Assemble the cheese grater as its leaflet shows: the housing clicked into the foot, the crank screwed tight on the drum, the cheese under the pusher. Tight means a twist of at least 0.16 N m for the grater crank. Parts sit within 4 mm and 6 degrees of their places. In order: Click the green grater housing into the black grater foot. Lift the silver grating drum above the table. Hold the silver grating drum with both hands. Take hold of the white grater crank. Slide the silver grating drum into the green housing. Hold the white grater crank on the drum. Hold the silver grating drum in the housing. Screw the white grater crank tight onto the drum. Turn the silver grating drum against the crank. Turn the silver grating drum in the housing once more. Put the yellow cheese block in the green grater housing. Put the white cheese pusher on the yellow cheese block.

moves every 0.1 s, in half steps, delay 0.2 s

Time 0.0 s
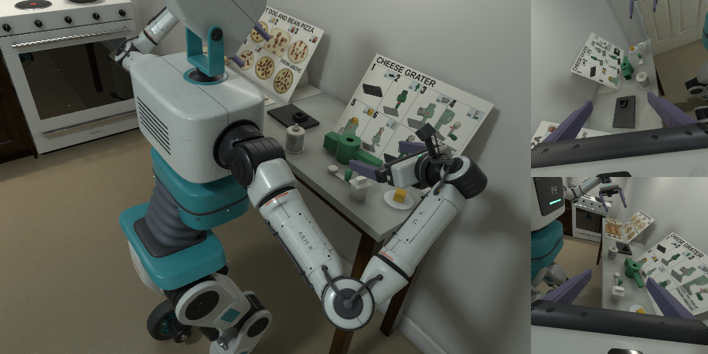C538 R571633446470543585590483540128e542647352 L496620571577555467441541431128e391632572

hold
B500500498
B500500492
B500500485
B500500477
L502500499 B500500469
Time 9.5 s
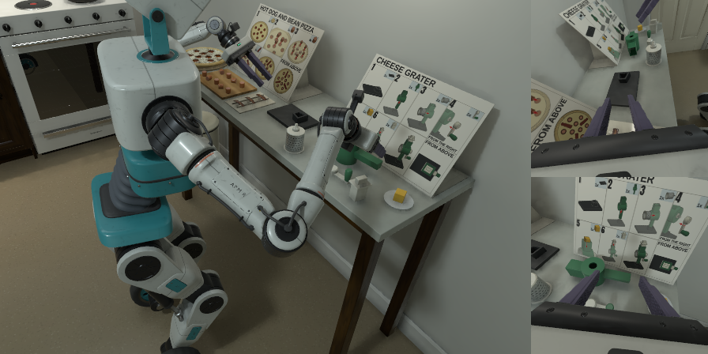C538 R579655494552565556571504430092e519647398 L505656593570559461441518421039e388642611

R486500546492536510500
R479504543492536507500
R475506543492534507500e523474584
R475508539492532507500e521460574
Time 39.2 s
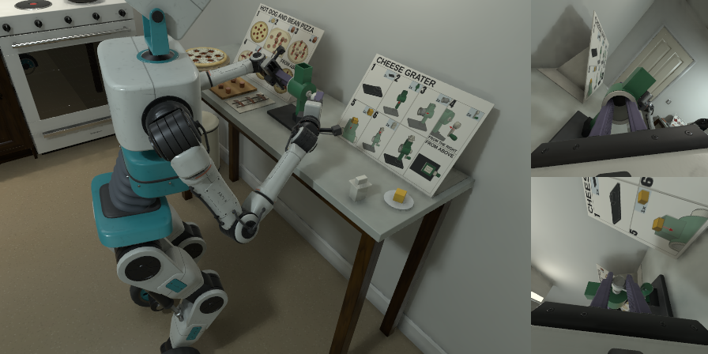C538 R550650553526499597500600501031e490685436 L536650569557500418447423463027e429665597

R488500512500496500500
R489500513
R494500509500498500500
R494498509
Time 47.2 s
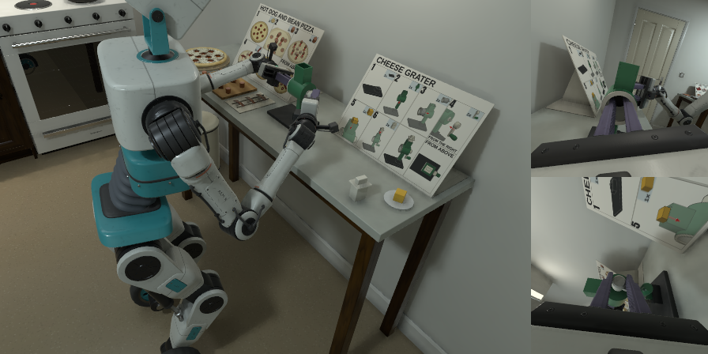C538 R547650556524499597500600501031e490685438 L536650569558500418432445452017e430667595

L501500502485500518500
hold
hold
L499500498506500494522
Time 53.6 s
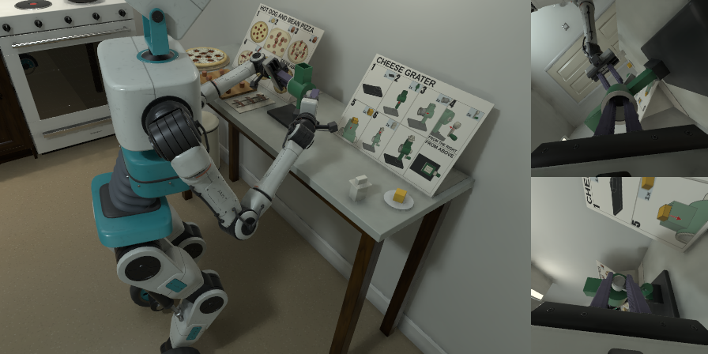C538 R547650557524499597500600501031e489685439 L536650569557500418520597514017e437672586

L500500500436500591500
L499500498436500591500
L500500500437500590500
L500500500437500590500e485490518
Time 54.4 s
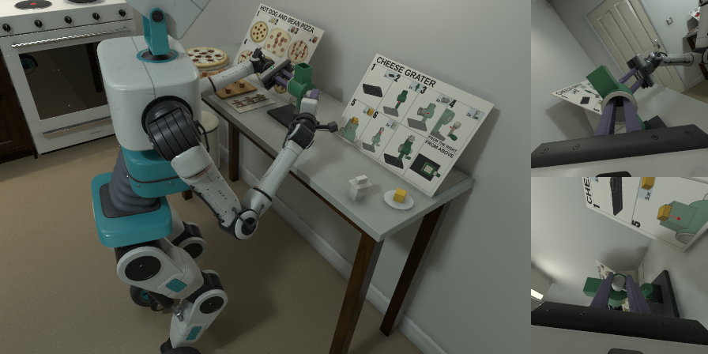C538 R547650557524499597500600501031e489685439 L536650569557500418419514444017e432669592

L500500500437498590500
L500500500437500590500
L500500500442500585500
L501500502462500553500
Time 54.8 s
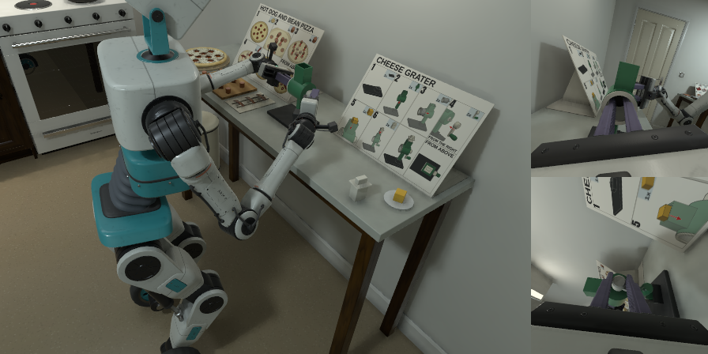C538 R547650557524499597500600501031e489685439 L536650569557500418436437456017e430667595

hold
hold
hold
L500500500504500495522
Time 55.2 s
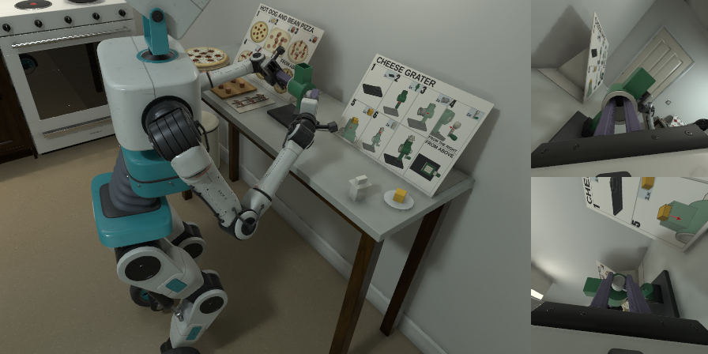C538 R547650557524499597500600501031e489685439 L536650569557500418447423463017e429666596

L500500500513500483500
L501500497533500454500
R500500500 L501500497553500426500
L501500497561500411500
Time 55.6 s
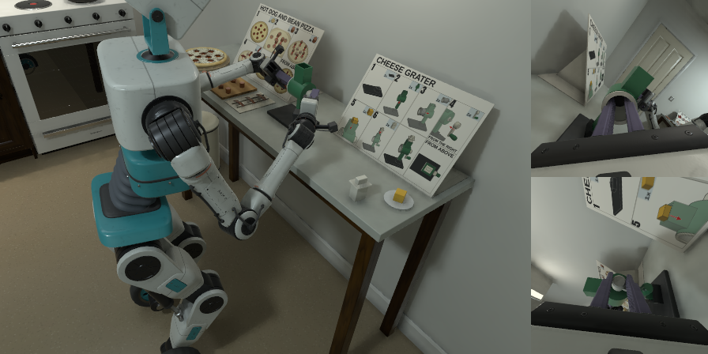C538 R547650557524499597500600501031e489685439 L536650569557500418436438455027e430666595

L501500497563500408500
L501500497563500408500
L502500499564500409500
L502500499563500410500
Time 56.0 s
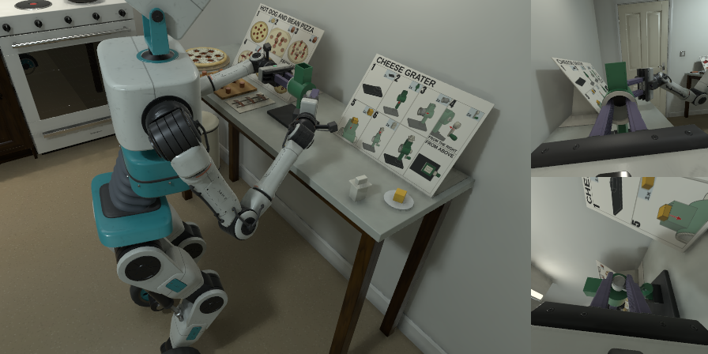C538 R547650557524499597500600501031e489685439 L536650569557500418421526445028e432669591

R500500500 L502500499563500410500
L501500497564500409500
L502500499563500408500
L502500499563500408500
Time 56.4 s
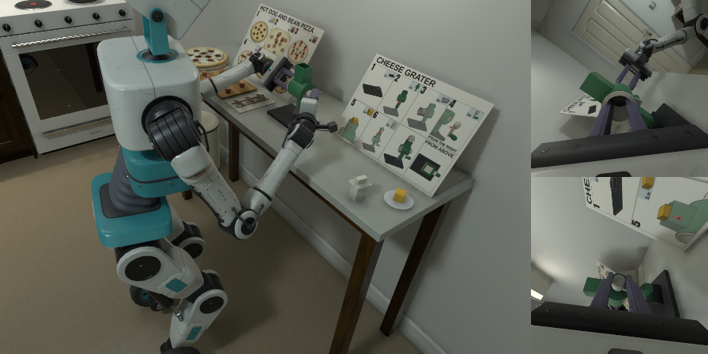C538 R547650557524499597500600501031e489685439 L536650569557500418455584469028e435671588

L502500499564500409500
L502500499563500410500
L501500497563500410500
R500500500 L502500499564500409500
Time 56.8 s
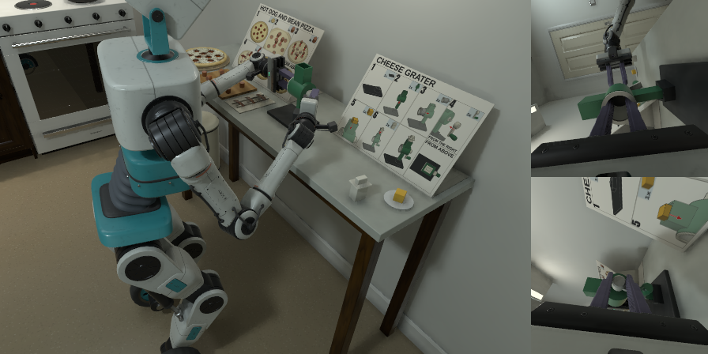C538 R547650557524499597500600501031e489685439 L536650569557500418521597514026e437672585

L502500499559500417490
L501500497533500454500
L501500497501500497500
L501500497469500542500
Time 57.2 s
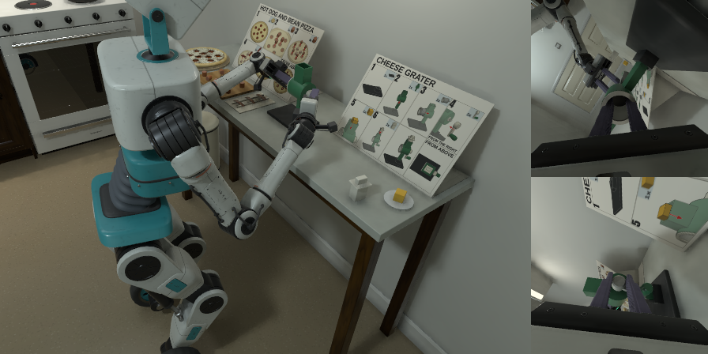C538 R547650557524499597500600501031e489685439 L536650569557500418565561545027e438672584

L500500500448500576500e488496514
L500500500439500589500
L500500500437500590500
L500500500437500592500
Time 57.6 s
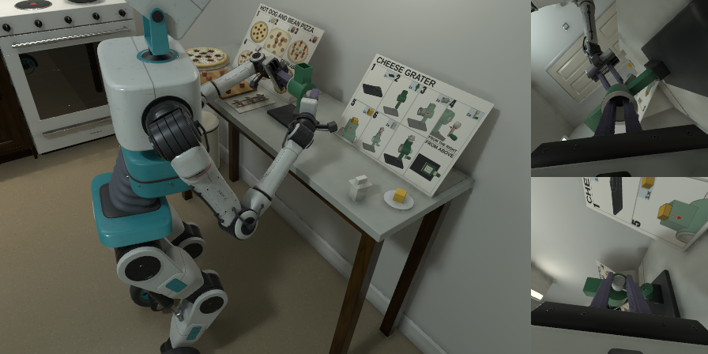C538 R547650557524499597500600501031e489685439 L536650569557500418528594520016e437672586

L499500503437500592500
L500500500436500591500
L500500500436500591500
L500500500436500591500
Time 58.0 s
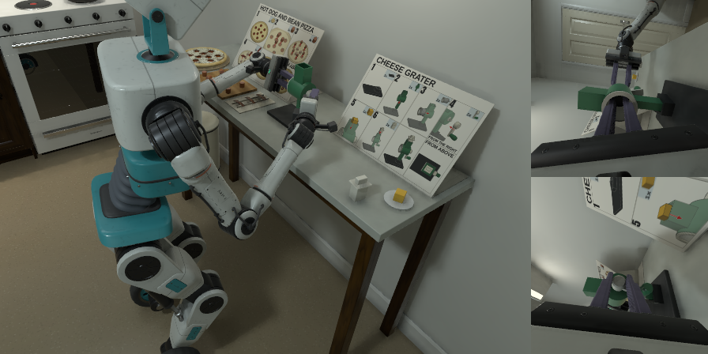C538 R547650557524499597500600501031e489685439 L536650569557500418461588473016e435671588

L500498500437500590500
L500500500437500590500
L500500500436500591500
L500500500437500592500
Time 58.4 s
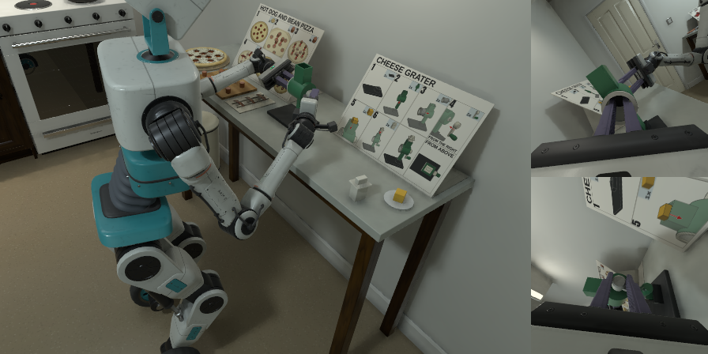C538 R547650557524499597500600501031e489685439 L536650569557500418420525445016e433669591

L500500500437500592500
L500500500437498590500e484486519
L500500500442498582522
hold
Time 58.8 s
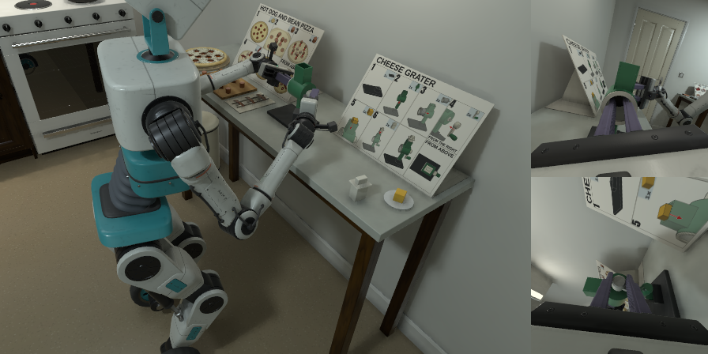C538 R547650557524499597500600501031e489685439 L536650568557500418432445452016e430667594

L500500500501500497500
L500500500533500454500
L500498500554500423500
L500500500563500410500
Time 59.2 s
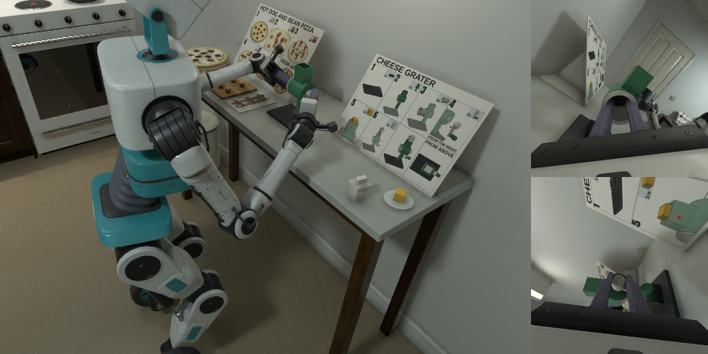C538 R546650557524499597500600501031e489685439 L536650569558500418430448451027e430667595

L500500500563500410500
L500500500563500410500
L500500500564500409500
R500500500 L500500500564500409500
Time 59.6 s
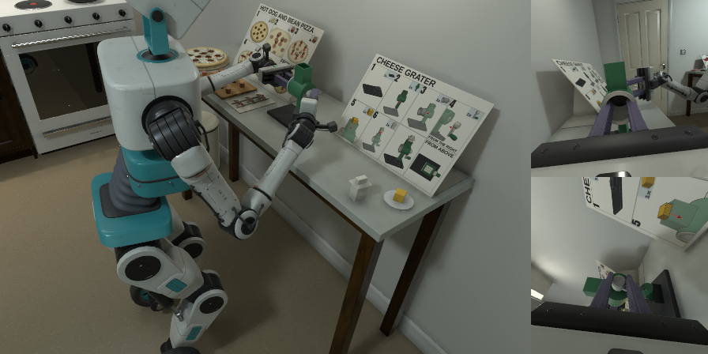C538 R546650557524499597500600501031e489685439 L536650569558500418422528445029e432669591

L500500500557500416490
hold
L500498500499500503500
L500498500472500543500
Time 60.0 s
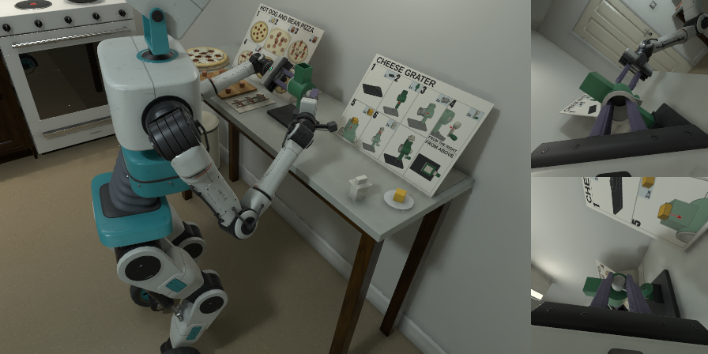C538 R546650557524499597500600501031e489685439 L536650569557499418445574461021e434671588

L500500500453500566500
L500502500445500575500
L500502500446500577500
L500500500446500577500
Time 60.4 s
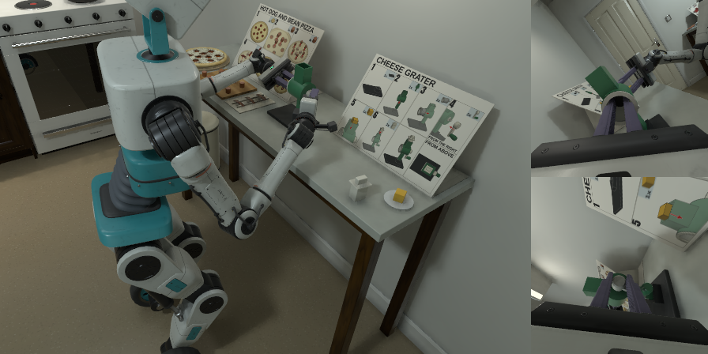C538 R546650557524499597500600501031e489685439 L536650569557499418422531445018e433670590

L500498500449500571521
hold
L500500500502500499500
L500500500531500455500
